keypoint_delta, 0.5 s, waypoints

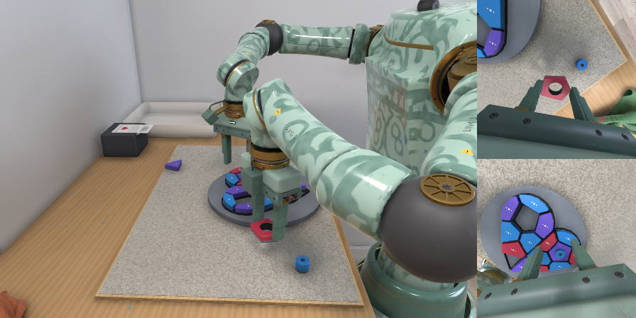R -2 359 772, 0 100 0, -84 0 54, 53. L 50 361 518, 0 100 0, 50 0 -86, 51. Base. Camera 454, 0 41 91, 100 1 0

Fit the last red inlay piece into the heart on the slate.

R388501585490500488510500512 L479499612525500543479501454 B500500500
